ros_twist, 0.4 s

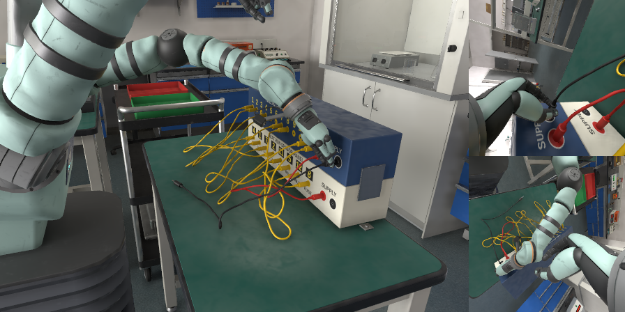R 504 -101 452, 45 -38 -81, 0 90 -43, 9, tips 13 24 104, 13 54 105, 6 37 62. L 628 -171 160, 48 -4 -88, 0 100 -5, 3, tips 14 -30 105, 13 -52 106, 6 -38 53. Base. Camera 218 -733 458, 31 87 -39, 94 -34 -1

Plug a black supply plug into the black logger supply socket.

right_twist: {linear: {x: -0.001, y: 0.000, z: 0.001}, angular: {x: 0.00, y: 0.00, z: 0.00}}
right_gripper: {position: 0.009}
right_thumb: {thumb_x: 0.000, thumb_y: 0.000, thumb_z: 0.000}
right_index: {index_x: 0.000, index_y: 0.000, index_z: 0.000}
right_middle: {middle_x: 0.000, middle_y: 0.000, middle_z: 0.000}
left_twist: {linear: {x: -0.007, y: -0.002, z: 0.001}, angular: {x: 0.01, y: -0.02, z: 0.04}}
left_gripper: {position: 0.012}
left_thumb: {thumb_x: -0.001, thumb_y: 0.018, thumb_z: 0.001}
left_index: {index_x: 0.000, index_y: -0.016, index_z: -0.003}
left_middle: {middle_x: 0.000, middle_y: 0.000, middle_z: 0.005}
cmd_vel: {linear: {x: 0.000, y: 0.000}, angular: {z: 0.000}}
